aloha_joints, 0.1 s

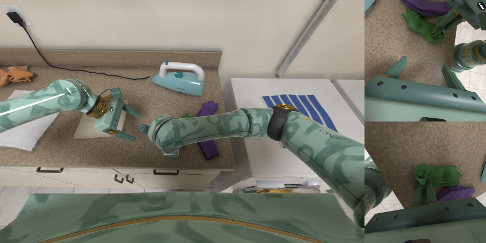R joints 59 8 -92 111 80 -124 57, 333 29 956, 34 -2 -94, 94 -7 34, 9. L joints 54 62 -72 116 109 -66 -29, 373 177 997, 0 -57 -82, -100 1 -1, 89. Torso joints 437. Base. Head 0 58. Camera 105 0 1459, 53 0 -85, 0 -100 0
[0.950, 1.085, -1.260, 2.025, 1.909, -1.148, -0.510, 0.81, 1.035, 0.132, -1.614, 1.930, 1.401, -2.172, 1.002, 0.08, 0.437, 0.000, 0.000, 0.000, -0.001, 1.013]

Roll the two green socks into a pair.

[0.948, 1.084, -1.261, 2.022, 1.907, -1.146, -0.512, 0.81, 1.114, 0.138, -1.551, 1.890, 1.581, -2.136, 0.960, 0.05, 0.438, 0.000, 0.000, 0.000, -0.001, 1.013]
